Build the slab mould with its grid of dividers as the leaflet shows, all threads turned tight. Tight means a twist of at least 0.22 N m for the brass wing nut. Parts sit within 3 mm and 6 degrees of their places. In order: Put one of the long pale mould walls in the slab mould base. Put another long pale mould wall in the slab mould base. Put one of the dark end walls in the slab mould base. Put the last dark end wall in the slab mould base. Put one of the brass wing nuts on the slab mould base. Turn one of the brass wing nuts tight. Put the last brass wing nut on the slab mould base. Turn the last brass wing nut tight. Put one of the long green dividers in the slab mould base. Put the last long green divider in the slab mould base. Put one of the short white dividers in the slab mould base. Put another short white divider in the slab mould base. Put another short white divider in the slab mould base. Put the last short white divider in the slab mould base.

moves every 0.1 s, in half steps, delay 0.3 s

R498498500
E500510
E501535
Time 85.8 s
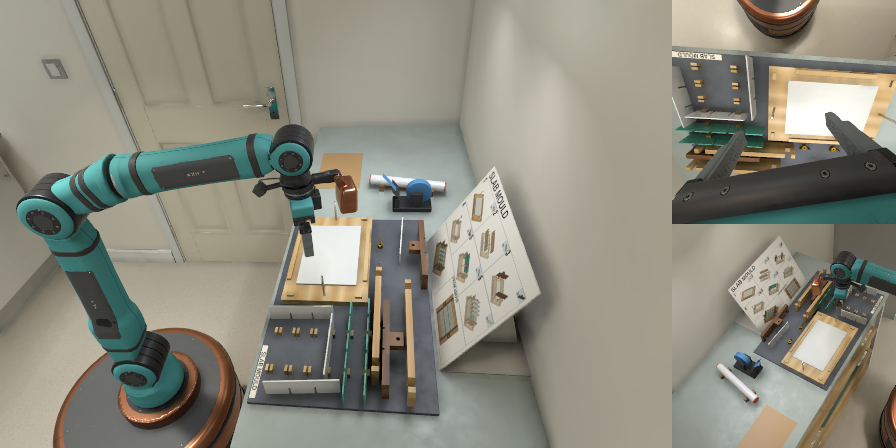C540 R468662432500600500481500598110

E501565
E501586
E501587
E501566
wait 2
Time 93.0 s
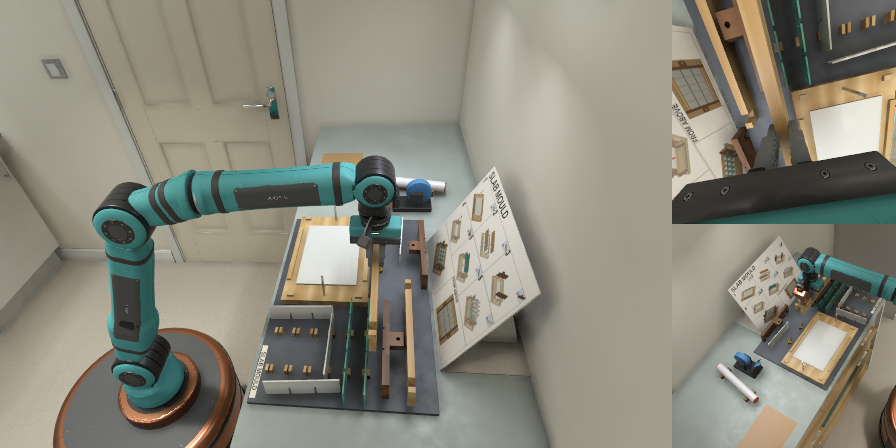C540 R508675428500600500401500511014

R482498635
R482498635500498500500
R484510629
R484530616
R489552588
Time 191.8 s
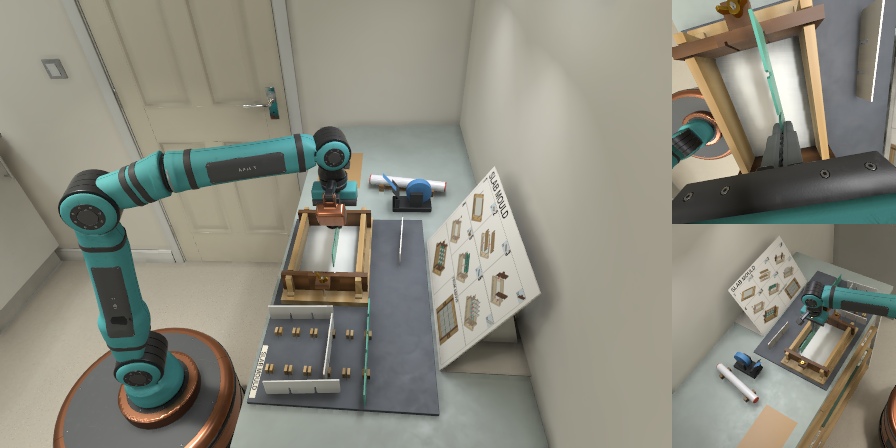C540 R485680463500600500599500490002

hold
hold
hold
R498498498
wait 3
R500498498506500499500
R502500498510500499500
R502506498510500499500
R500510498
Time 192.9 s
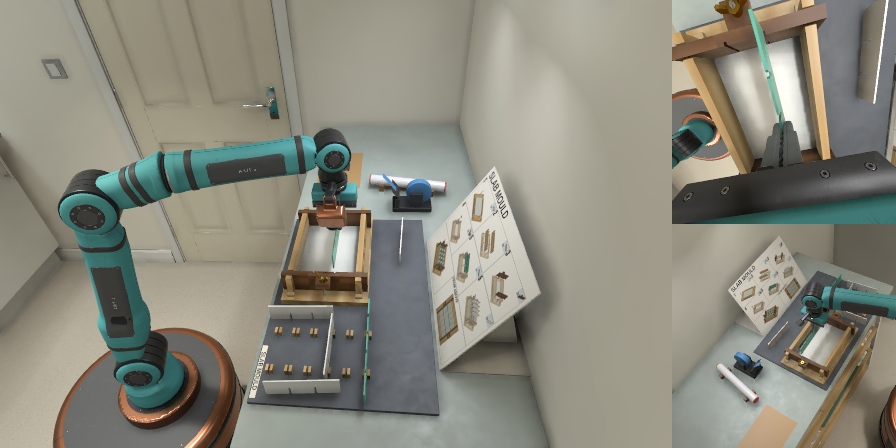C540 R485681463500600501599500490002

R498512498
R496510498
R496508496
R497506494
R497506494
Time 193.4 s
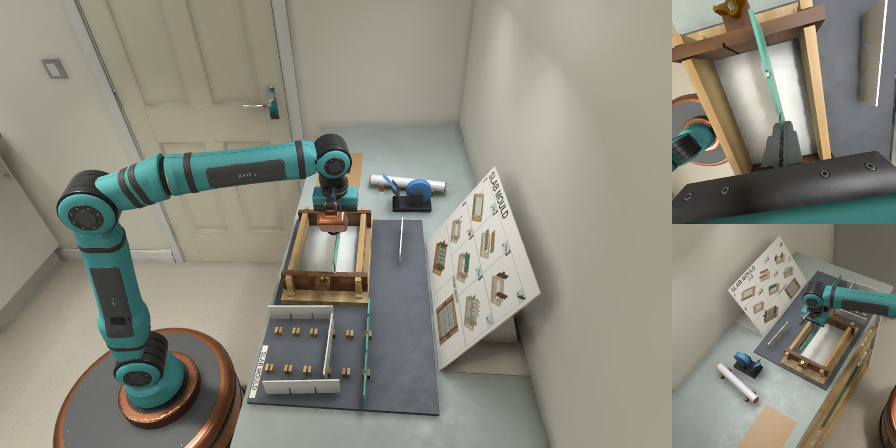C540 R486683462500600505599500490002

R498504498496500500500
R498504500
R498504502494500501500
R498504502494500501500
R498504502494500501500
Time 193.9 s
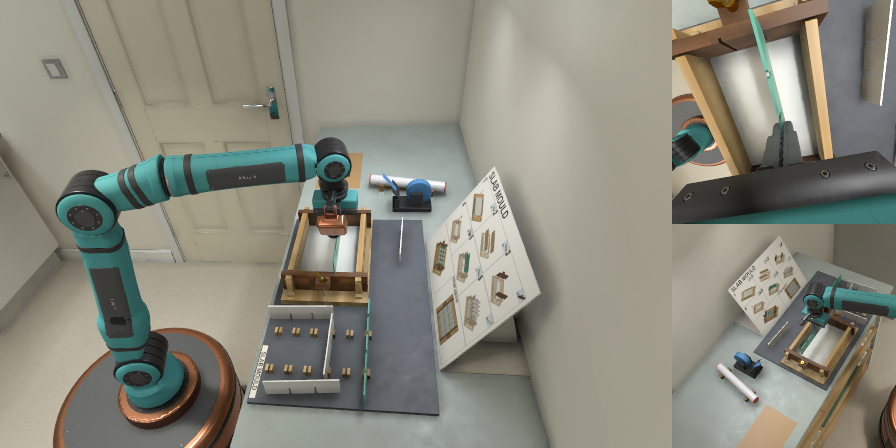C540 R486685462500600504599500490002

hold
hold
hold
R498510500
R498524502
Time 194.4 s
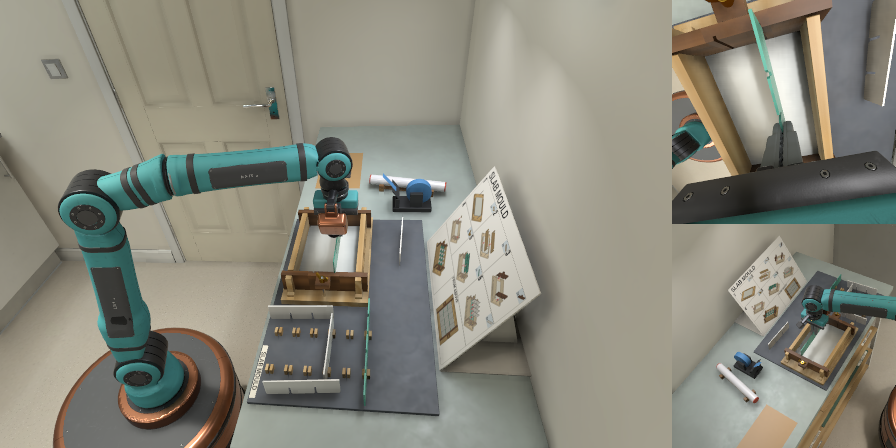C540 R486686462500600500599500490002

R498538502
R498542502
R498538500
R498532500
R498520500
hold
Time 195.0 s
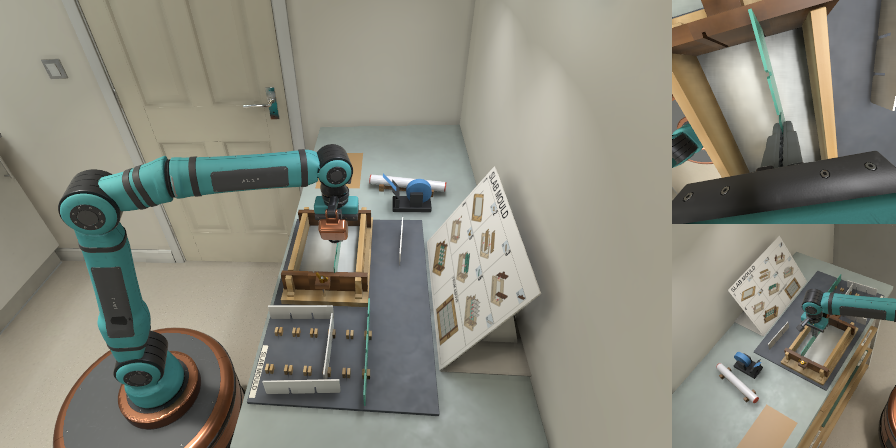C540 R486693463500600500599500490002

hold
R498500500500500500510
R498500500500500500509
hold
hold
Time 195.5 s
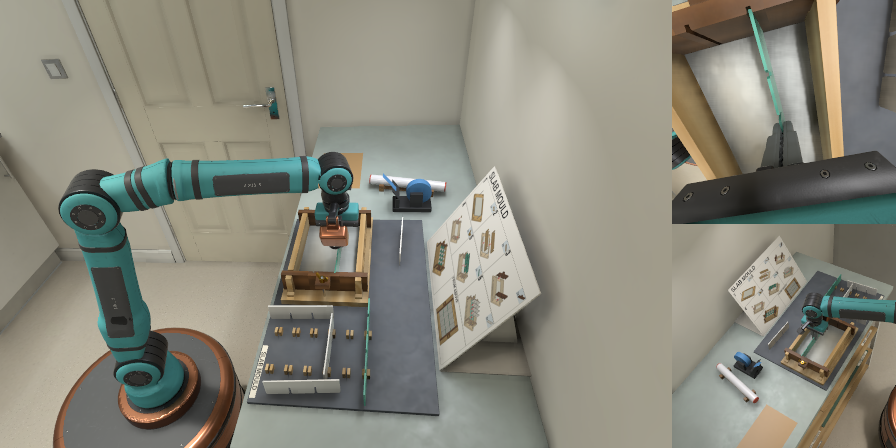C540 R486696463500600500599500490002

hold
hold
R498480500500500500504
R498460496
R500436482
R504426463
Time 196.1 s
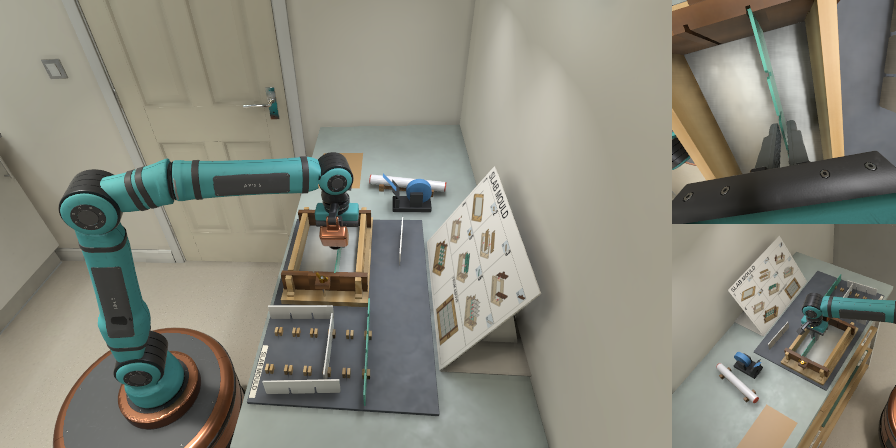C540 R486696463500600500599500490012

R511440429
R518464398
R522484377
R521494369
R521498369
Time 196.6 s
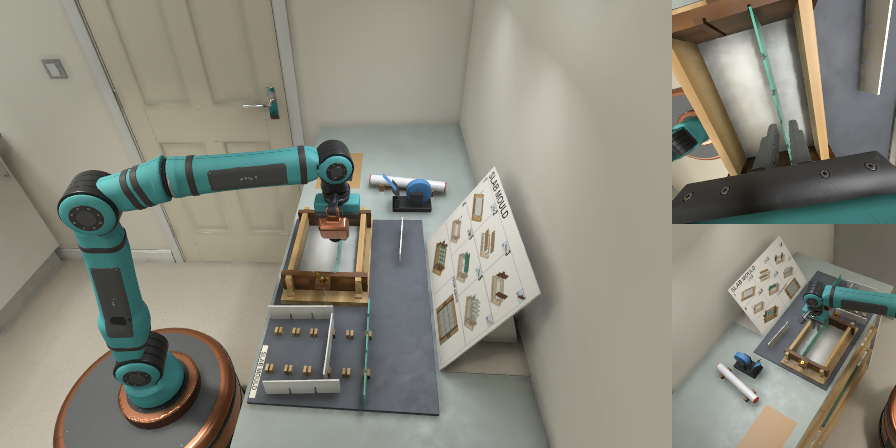C540 R488684452500600500599500490015

R521498369
R523500369
R521500369
R521498369
R521498369
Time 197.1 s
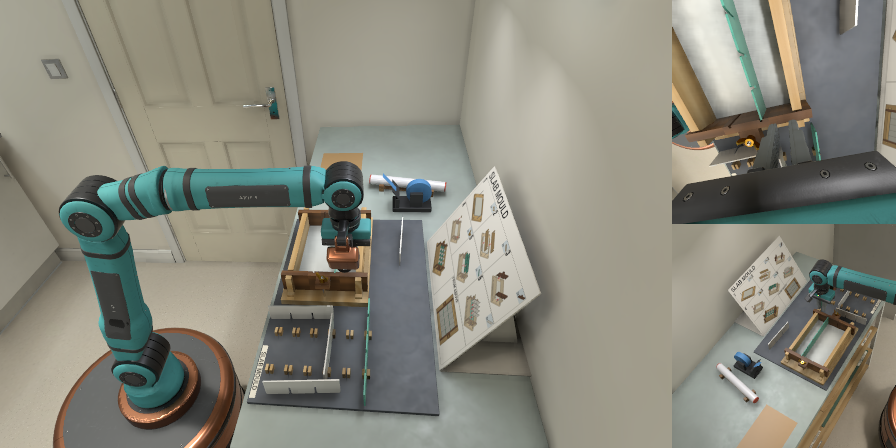C540 R493683424500600501600501490015

R521500369
R521506373
R517522394
R514538418
R505544453
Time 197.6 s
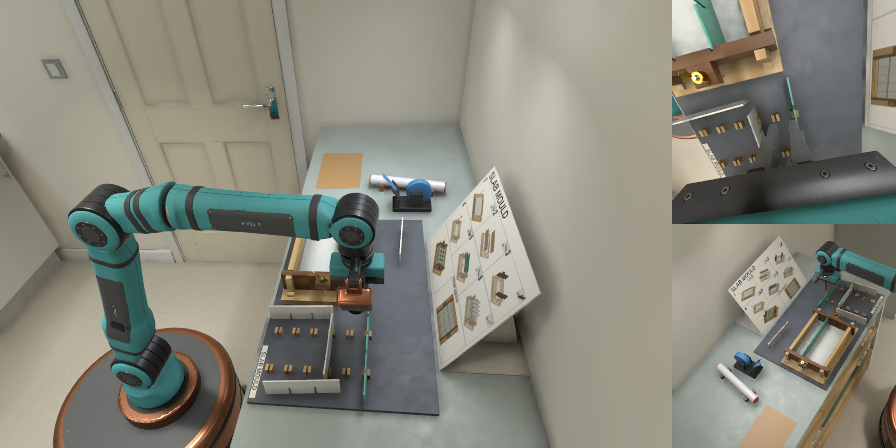C540 R498684395500600501599501490015

R502540480
R498524496
hold
hold
hold
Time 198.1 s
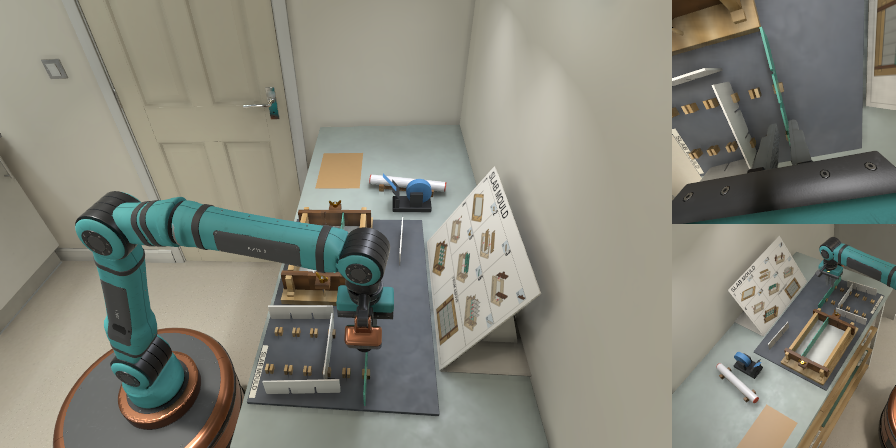C540 R500692384500600500599500490015

hold
hold
hold
R496496504
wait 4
R498510500
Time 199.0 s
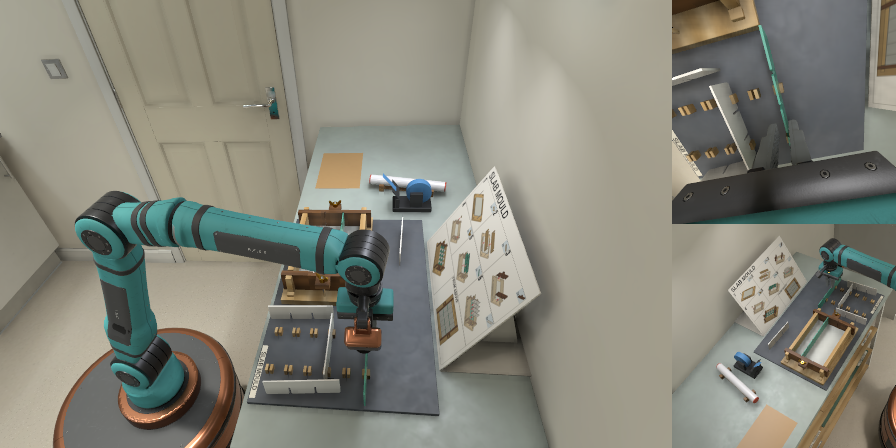C540 R500692384500600500599500490015

R498524500
R500534500
R500536502
R498534502
R498528502
R498516502
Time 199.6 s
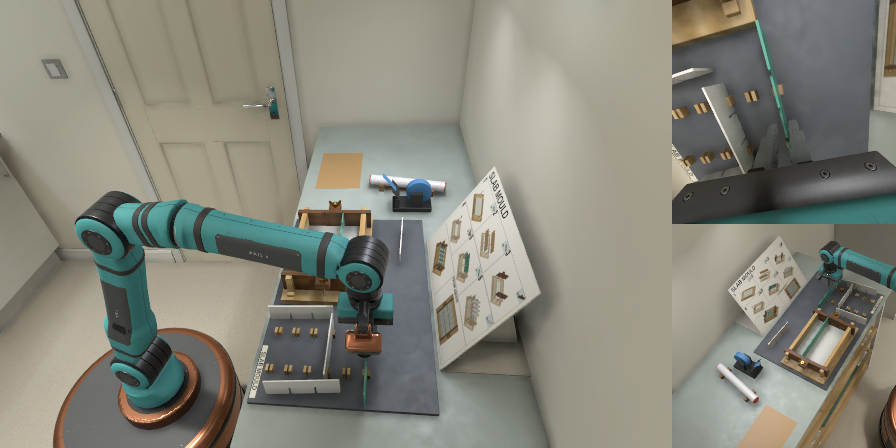C540 R500698384500600500599500490015

hold
hold
hold
R496498500500500498485
hold
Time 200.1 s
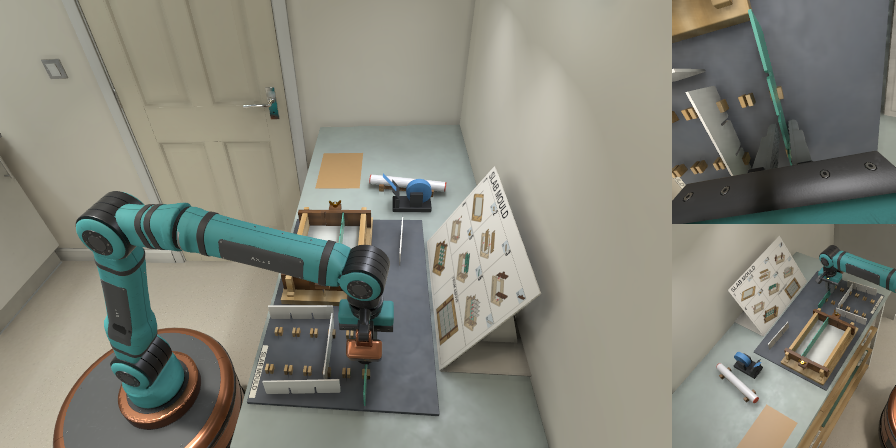C540 R500702384500600500599500490015

hold
hold
R498494502
R498478502
R498456502
R498428500
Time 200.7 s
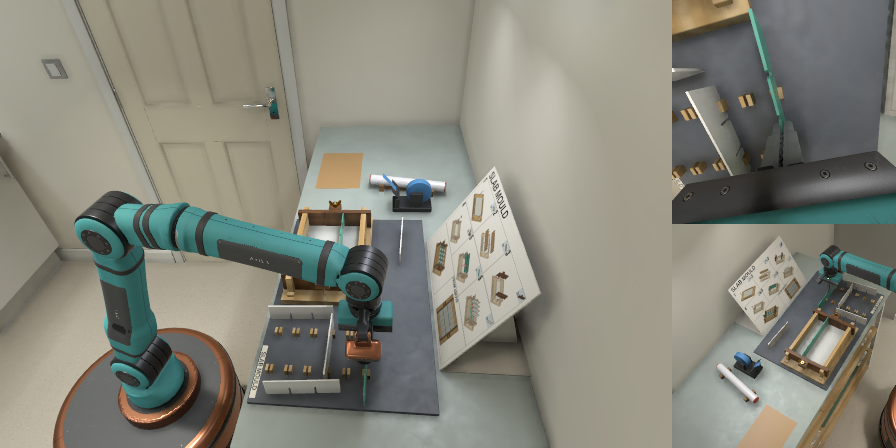C540 R500702384500600500599500490002

R496406502
R493390515
R487388533
R475412569
R464442598
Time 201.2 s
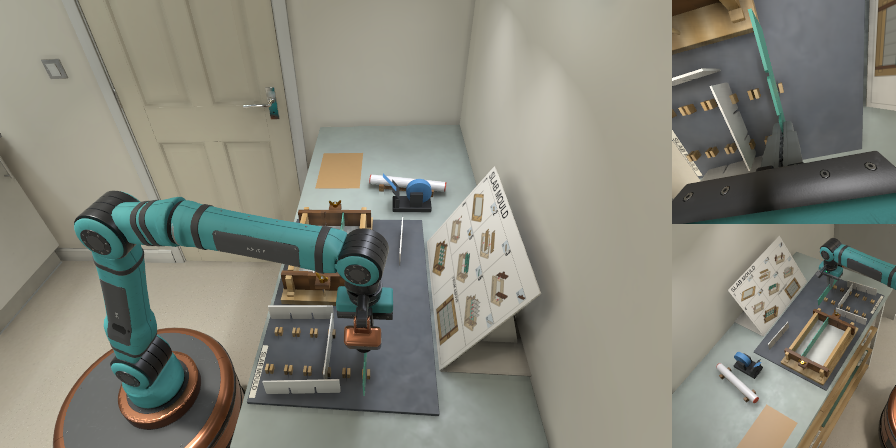C540 R500687384500600500599500490002

R456472619
R453486625
R453496627
R453498629
R453498629
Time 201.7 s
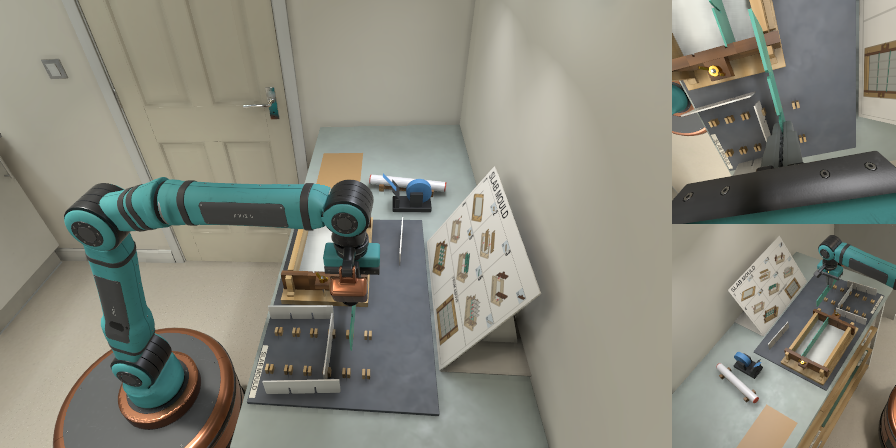C540 R493675405501600500599499490002

R453496629
R453496627
R453498627
R455498627
R455500625
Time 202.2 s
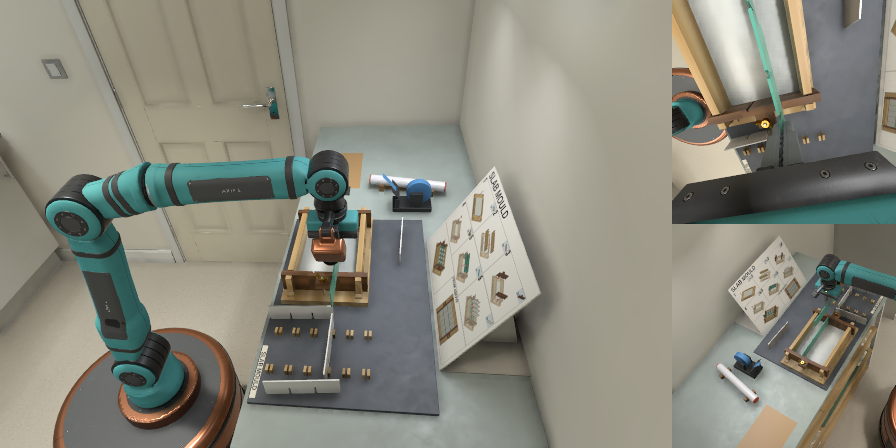C540 R483675433500600499599500490002

R458508617
R462516600
R473526571
R484528542
R494520519
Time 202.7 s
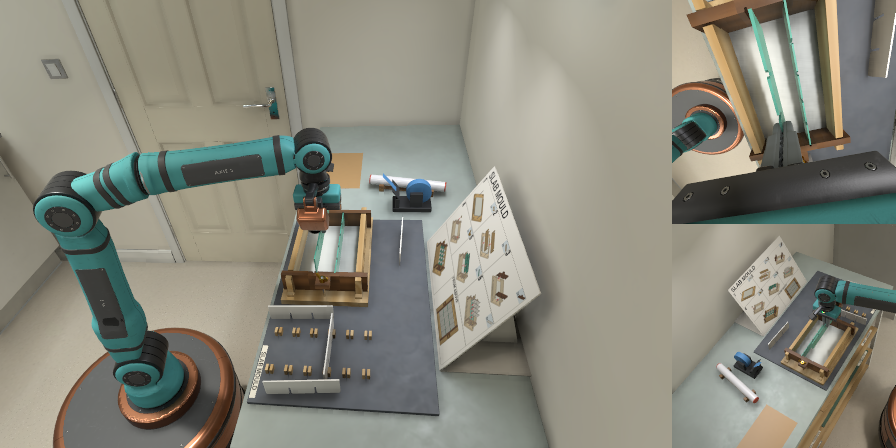C540 R474676459501600499599499490002

hold
R498500500
hold
hold
hold
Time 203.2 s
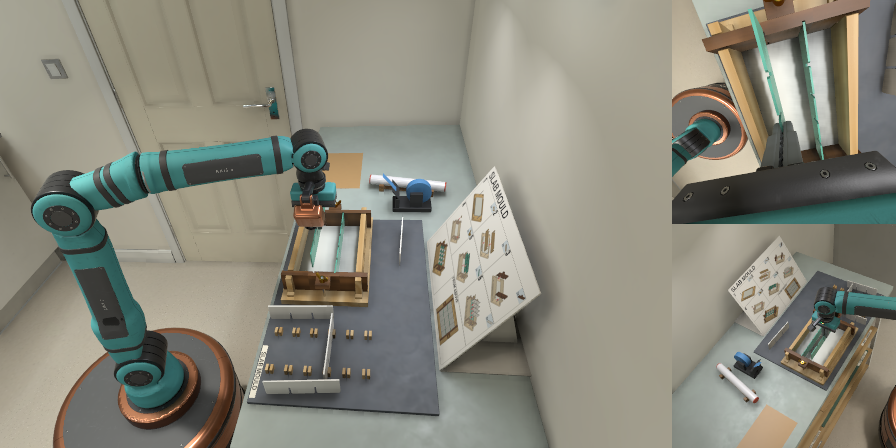C540 R472681464500600500599500490002

hold
R498498498
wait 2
R500500498506500499500
R500502498510500499500
R500506498510502499500
R498510498
R498512498502500500500
R498510498
R498508496
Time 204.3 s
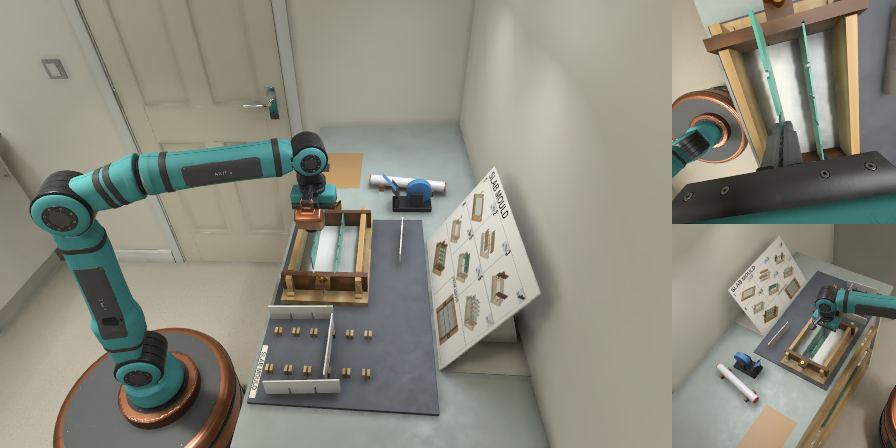C540 R472682464501600505599500489002

R497506494
R497506494498500500500
R498504498496500500500
R498506500494500501500
R498506500494500501500
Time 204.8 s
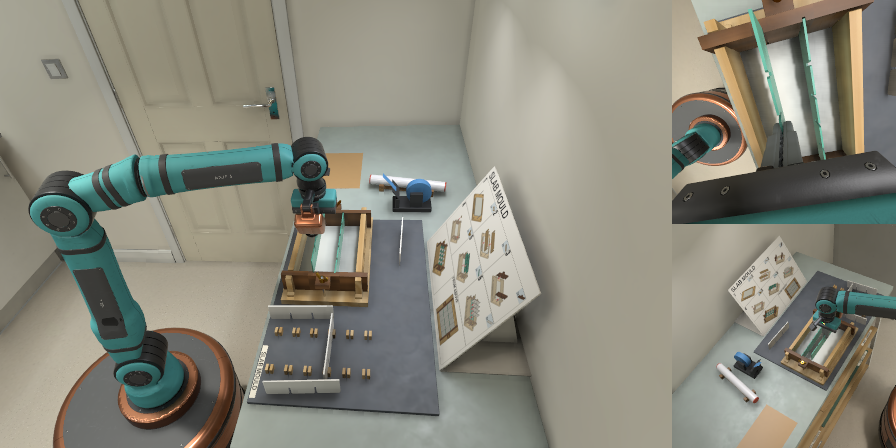C540 R472684463501600505599500490002

R498504500
R498504500496500500500
hold
R498500500
hold
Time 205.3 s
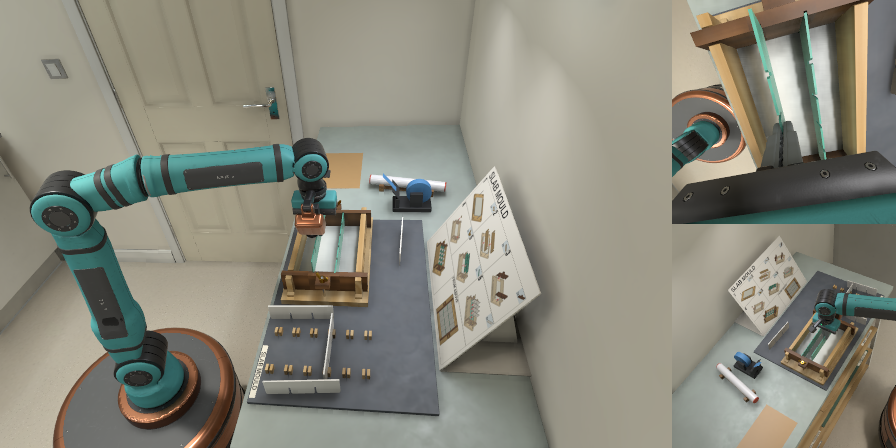C540 R472686463500600502599500490002

hold
R498512500
R498526500
R498538500
R498540502
R498538502
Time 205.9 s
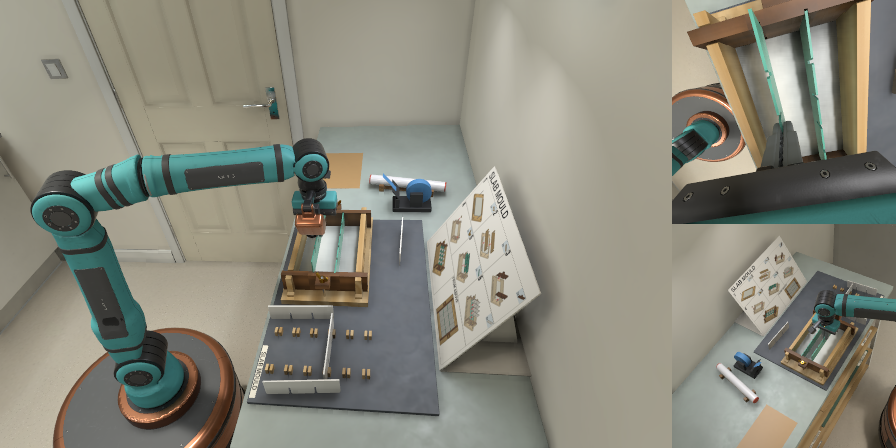C540 R472687463500600500599500490002

R498532502
R498518500
hold
hold
hold
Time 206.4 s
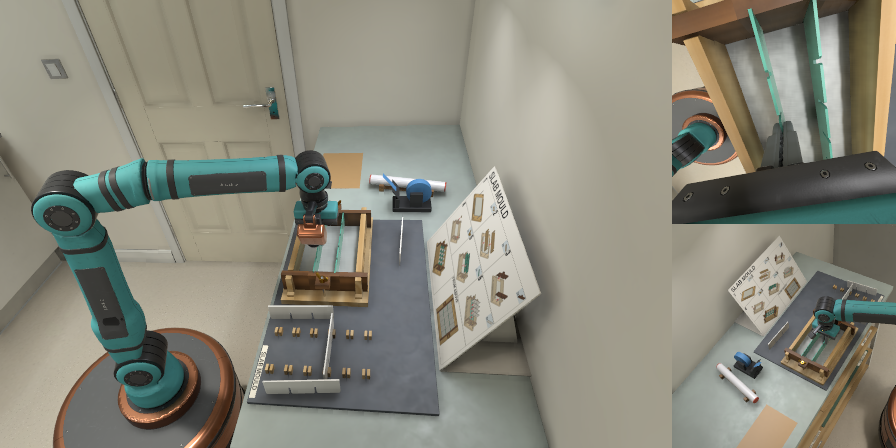C540 R472696464500600500599500490002

hold
R498500500500500500510
R498500500500500500509
hold
hold
hold
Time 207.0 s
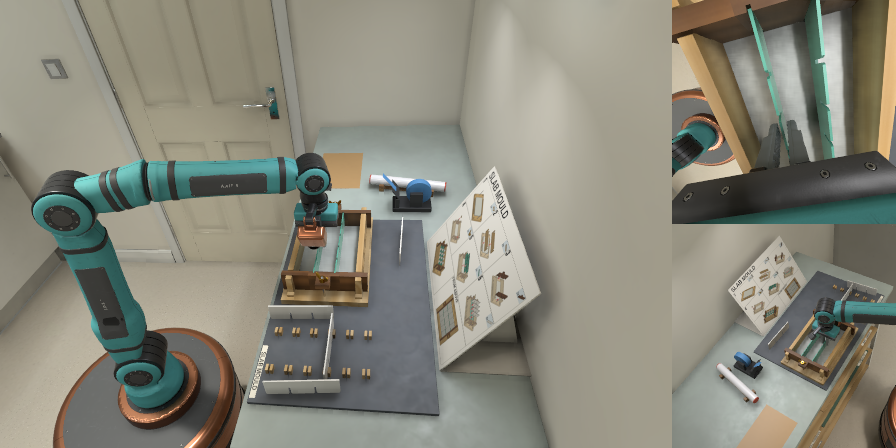C540 R472697464500600500599500490011

hold
R500478498500500500504
R500458498
R499434490500492498500
R498426480500484500500
R497440466500472500500
R499466454500462500500
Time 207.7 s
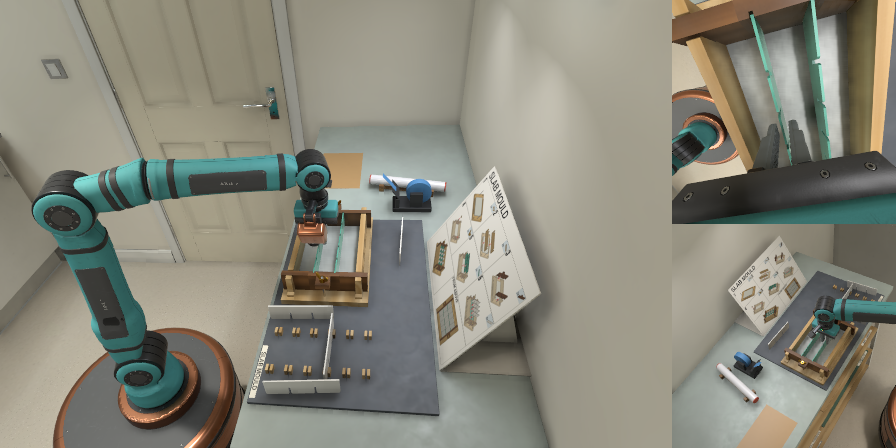C540 R472691463500600500600500491015

R499486448500454500500
R498494446500452500500
R498496445500452500500
R499498445498452500500
R501498444499452498500
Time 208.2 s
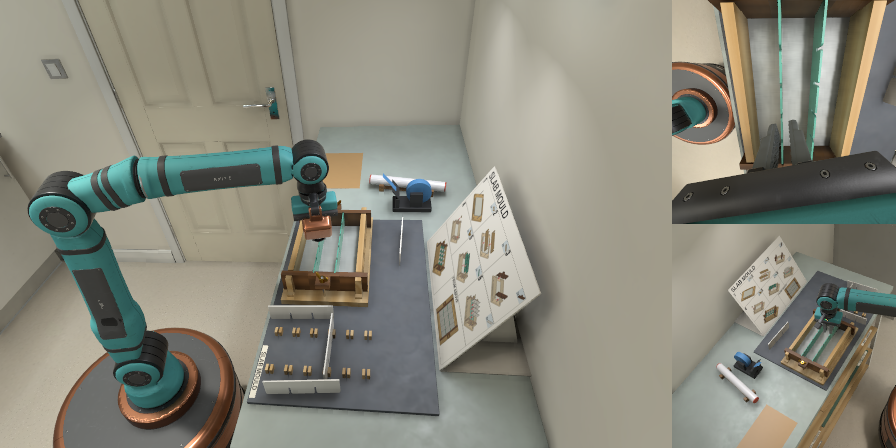C540 R472683454500600500598500519015

R500498445499452497500
R500498445500454500500
R500498445500454500500
R499500445500454500500
R497498446500452500500
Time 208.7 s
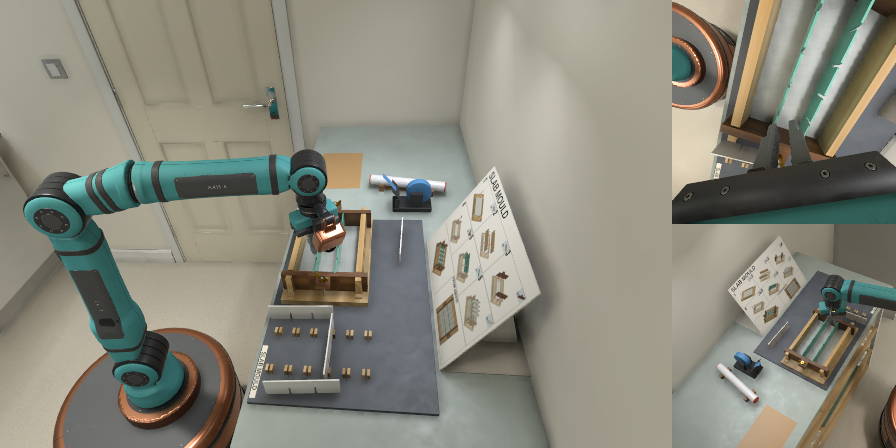C540 R473683442500600500585500553015

R498498446498452499500
R499498446499452499500
R499498445499452498500
R499498446500454500500
R499498446500454500500
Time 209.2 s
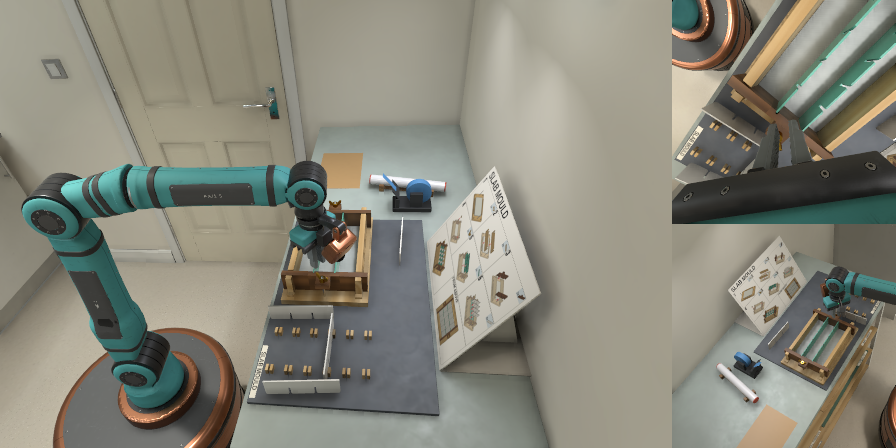C540 R473683430500600500560500580015

R498498446500454500500
R499498445500452500500
R499502447498452501500
R498520452498458501500
R498538462498466498500
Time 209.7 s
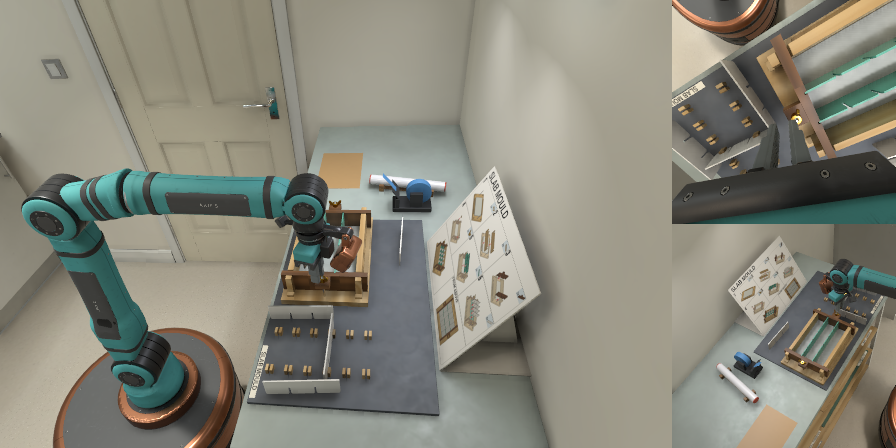C540 R473683418500600501528499596015

R498546476500478498500
R497542490
R498526498500498500500
hold
hold
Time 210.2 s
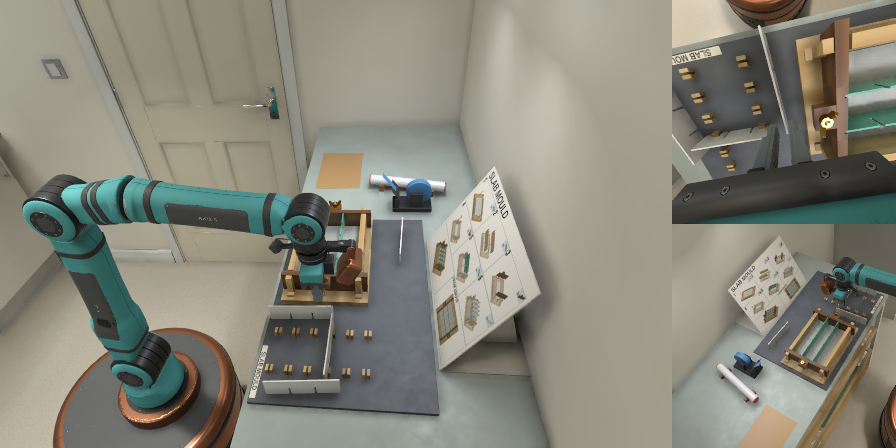C540 R473691410500600500505500600015

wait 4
R498496502
hold
hold
hold
R498510502
R498524502
R498536500
R496538500
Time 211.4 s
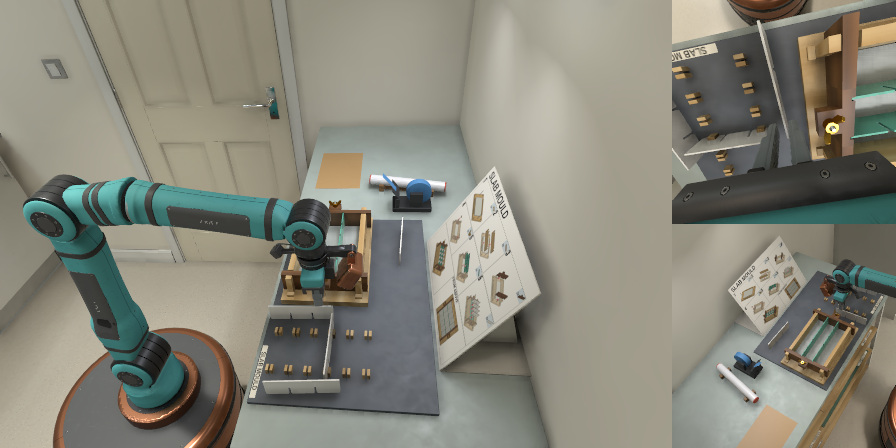C540 R473693410500600500505500600015

R498534500
R498528502
R498518502
hold
hold
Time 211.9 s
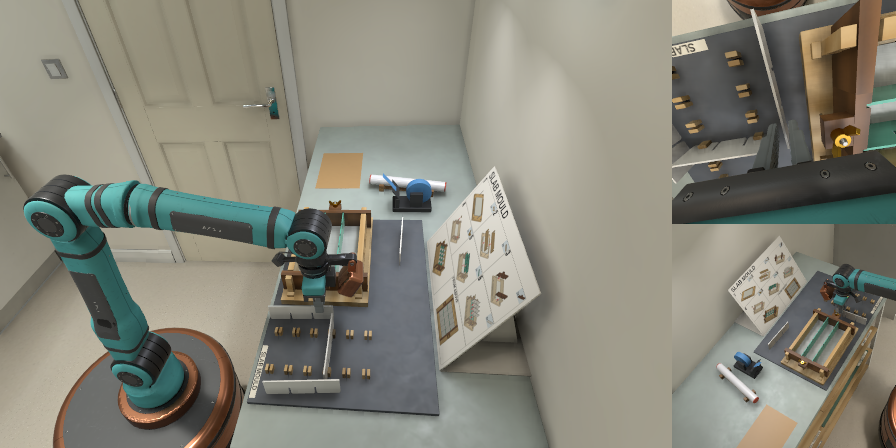C540 R473700410500600500506500600015

hold
R498498500500500500485
hold
hold
hold
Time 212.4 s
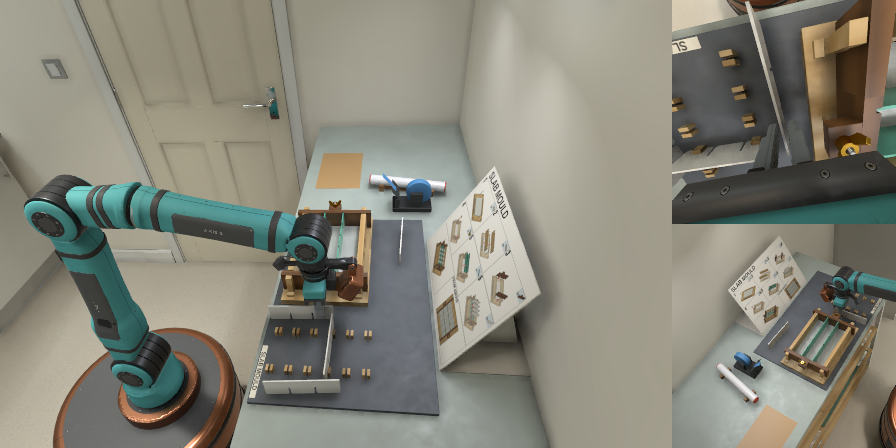C540 R473702411500600500505500600014

R498494500
R498478500
R498458502
R498428502
R498406504
R503390514500502500500
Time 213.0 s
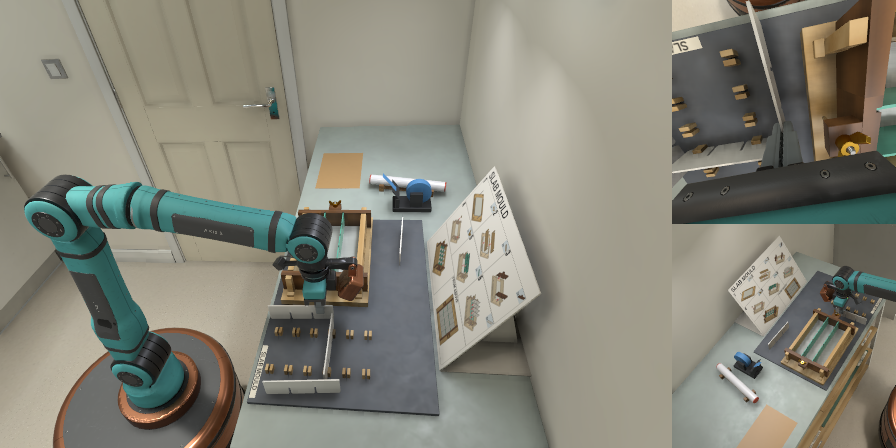C540 R473700410500600500505500600002

R512390531
R528414562500502500500
R542444594500504500500
R552474615500504500500
R553492621500504500500
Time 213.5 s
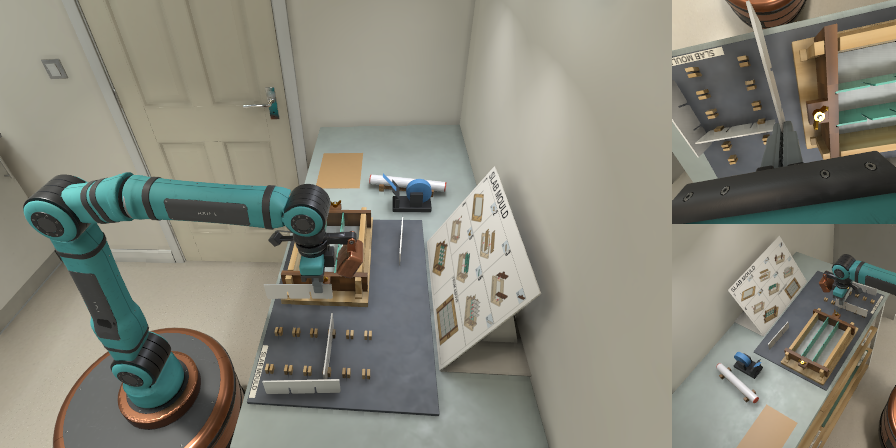C540 R475680414500600500506500600002

R549506611502504500500
R542520597502504500500
R530528568
R516532541
R506520516
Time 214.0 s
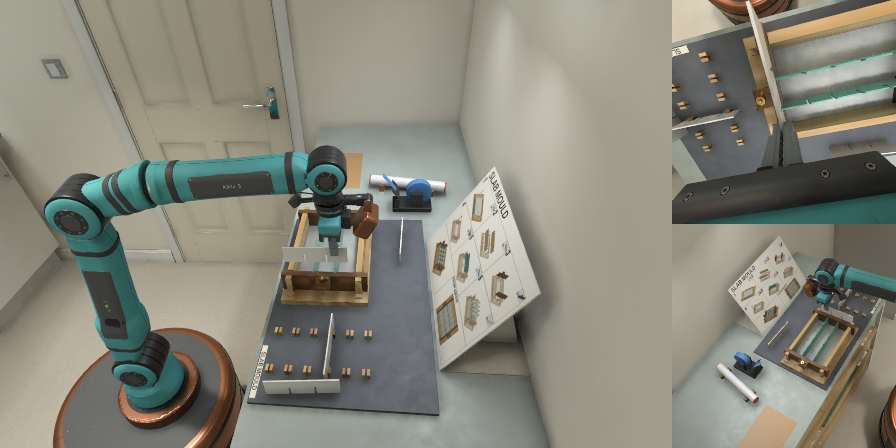C540 R486676437500600500509500600002

hold
hold
hold
R498498500
hold
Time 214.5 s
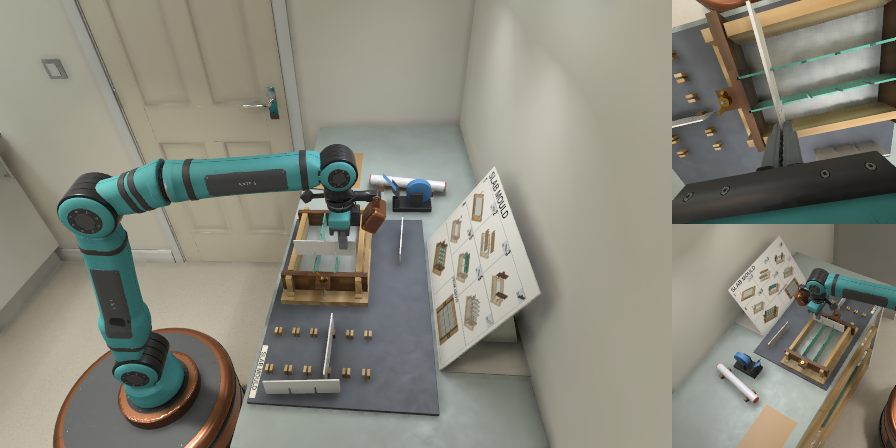C540 R489681444500600500510500599002

R498504500
R498512500
R498522500
R498528500
R498532500
R498536500
R498536500
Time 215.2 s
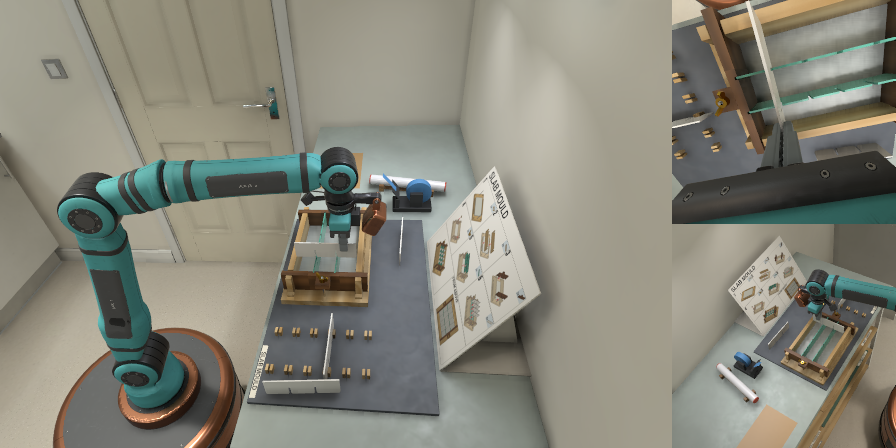C540 R489684444500600500510500599002

R496536500
R498534500
R498532500
R498524500
hold
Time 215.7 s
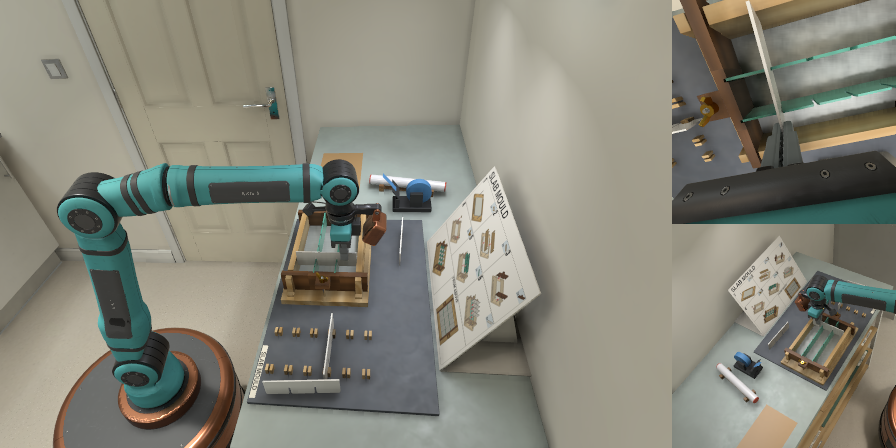C540 R489692444500600500510500599002

hold
hold
R498500500500500498510
R498500500500500498509
hold
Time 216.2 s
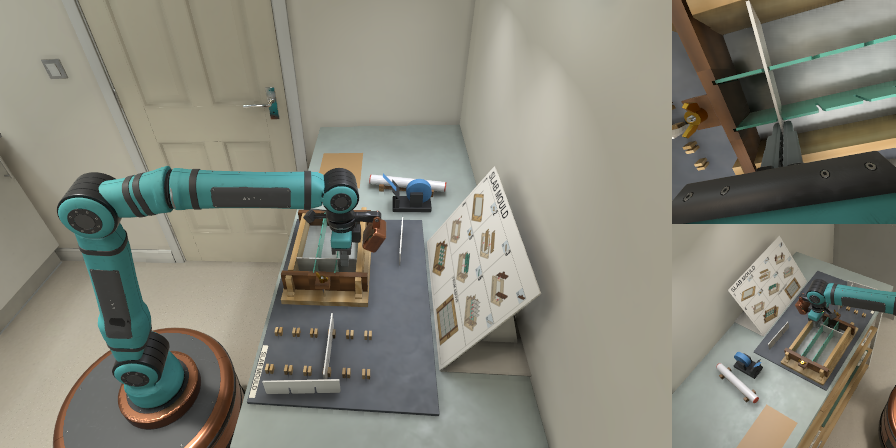C540 R489696444500600500510500599002

hold
hold
hold
R498478500500500500504
R498458496
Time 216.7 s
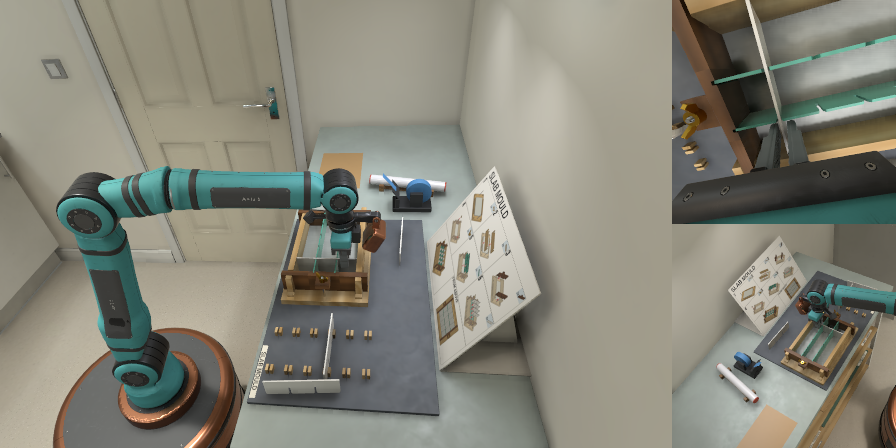C540 R489696444501600500510500599011

R496434482
R494426458
R490442425500498500500
R487464393
R485484373500496500500
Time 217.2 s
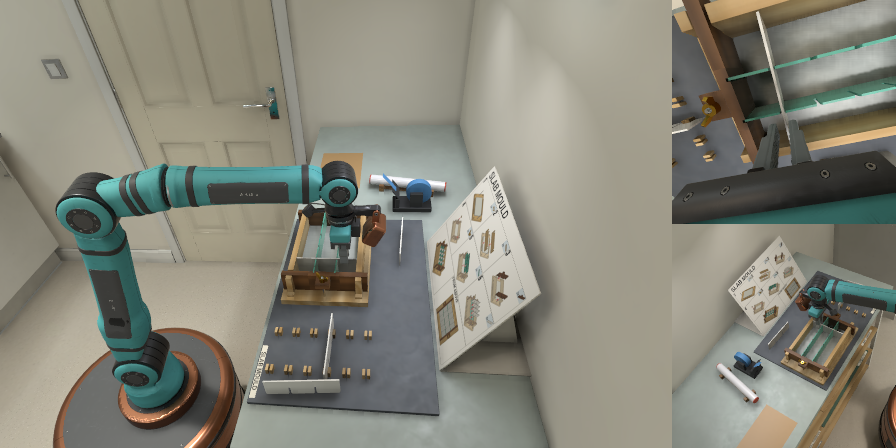C540 R489687441501600500510500599015

R483494365498496500500
R484498365498496500500
R485498365498496500500
R486498365
R484498365498496500500
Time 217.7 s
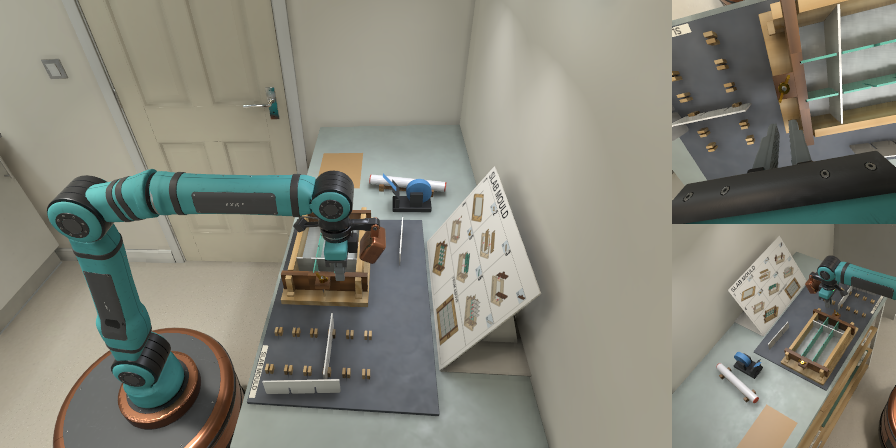C540 R486683415500600500508500600015

R483498367498496500500
R484500367498496500500
R483502367500496500500
R484506369500496500500
R485520387
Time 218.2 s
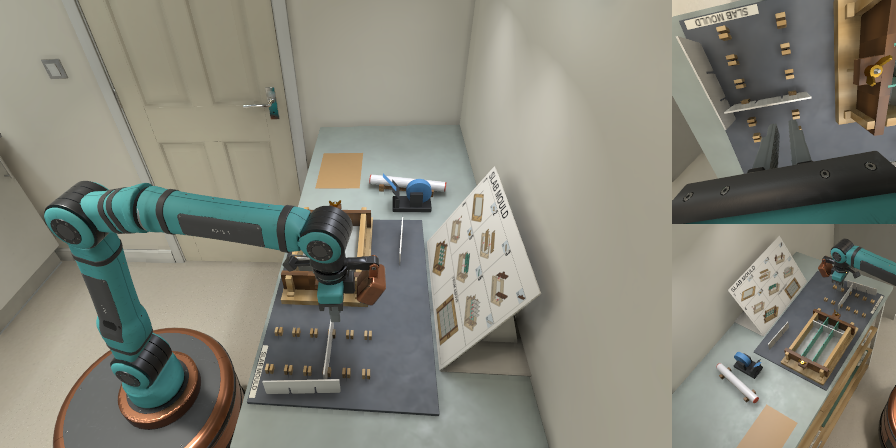C540 R483683385500600500505500600015

R489536412498498500500
R492544448
R495542476
R496526494
hold
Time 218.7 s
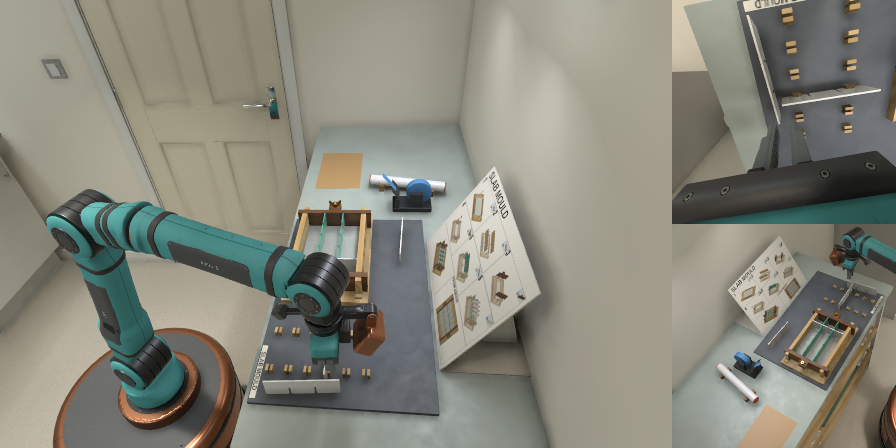C540 R481689362500600501503499600015

hold
R498498502
hold
R498500502
R500510504
R500522504500498500500
R500532504
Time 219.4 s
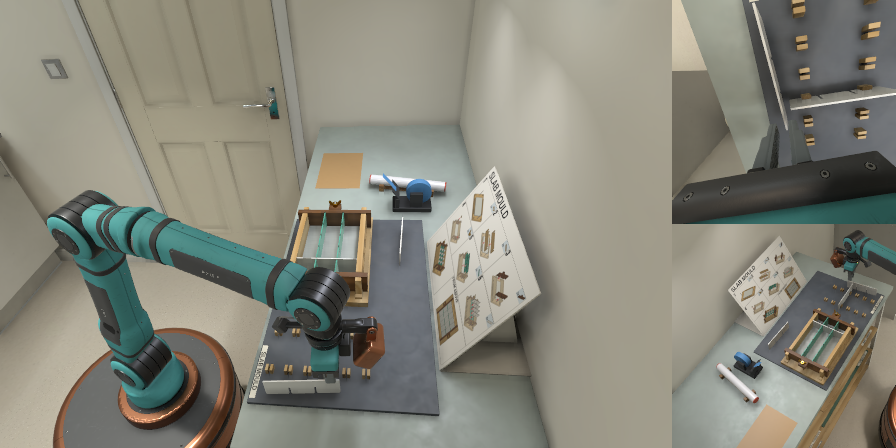C540 R481693361500600500503500600015

R498536502
R498534502
R496528502
R498516502
hold
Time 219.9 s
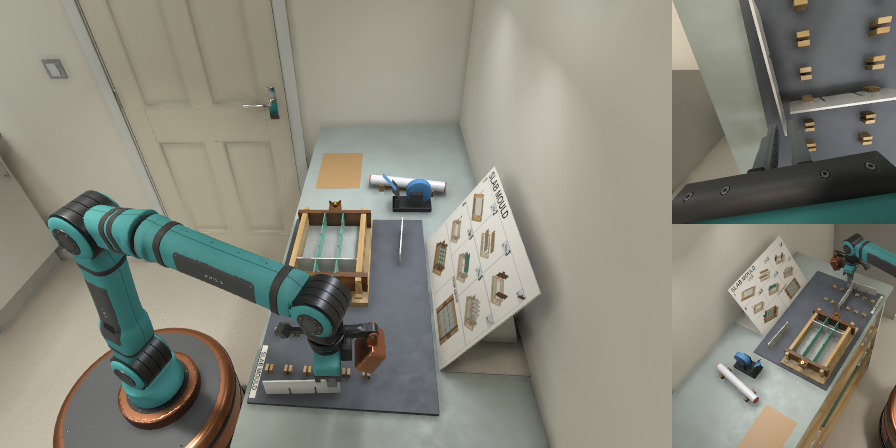C540 R481699362500600500502500600015

hold
hold
R498496500500500500485
hold
hold
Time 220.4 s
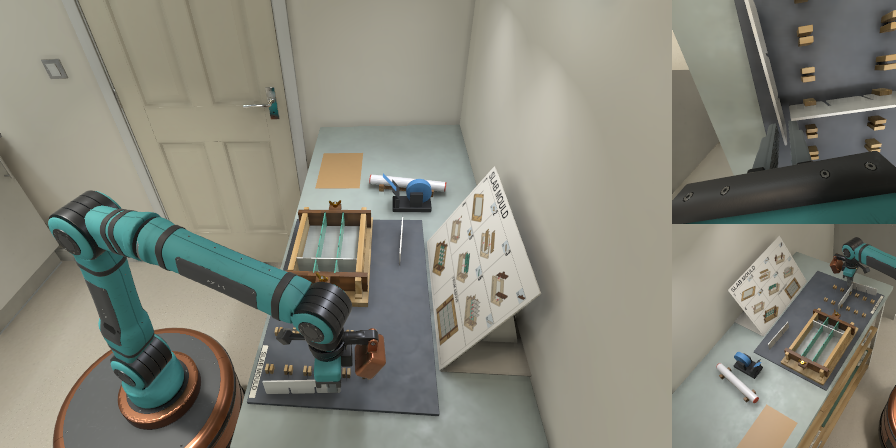C540 R481702362500600500502500600015

hold
R496494502
R496480502
R498458502
R498430502
R498406504
